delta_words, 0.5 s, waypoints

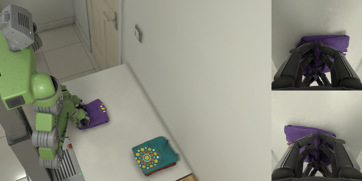R -242 1612 973, 34 93 16, -84 38 -40, 1, tips 18 -6 147, 18 11 146, -18 9 146, -18 -9 147. L -289 1613 1075, 34 93 16, 84 -37 40, 0, tips 18 6 147, 18 -9 147, -18 -8 146, -18 10 147. Base. Camera 1658, 4 79 61, 100 -5 0

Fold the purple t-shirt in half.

R right 0 open 32t500482499i500514500m500515500r500485499 L right 0 tipaway 0 open 33t500519499i500485499m500484500r500514499 B500500500
